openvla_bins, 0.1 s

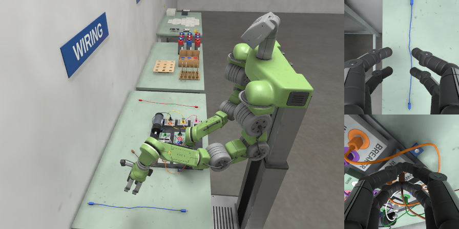R 61 259 1427, -18 63 76, -76 40 -51, 0, tips 18 -1 145, 18 7 146, -18 8 147, -18 -8 147. L -178 312 1068, -40 72 57, 9 -59 81, 30, tips 18 23 147, 18 -23 147, -18 -23 147, -18 23 146. Base. Camera 1925, 0 -81 -59

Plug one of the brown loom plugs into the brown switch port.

128 129 129 128 128 128 0 128 128 128 128 128 128 128 128 128 128 128 128 128 128 128 128 128 128 60 128 128 128 128 128 128 128 128 128 128 128 128 128 128 128
